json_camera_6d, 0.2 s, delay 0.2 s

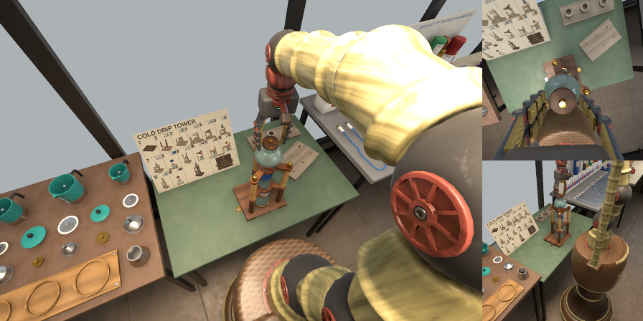R 92 -63 684, 0 58 82, 99 -13 9, 66. Base. Head -23 55. Camera 961, 0 -57 -82
{"arm": {"position": [0.092, -0.063, 0.684], "rotation": [-0.158, -0.808, 0.568, 0.987, -0.128, 0.092], "gripper": 0.066}, "base": [0.000, 0.000, 0.000], "head": [-0.398, 0.957]}

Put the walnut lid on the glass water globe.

{"arm": {"position": [0.092, -0.076, 0.665], "rotation": [-0.158, -0.809, 0.567, 0.987, -0.127, 0.094], "gripper": 0.100}, "base": [0.000, 0.000, 0.000], "head": [-0.399, 0.957]}
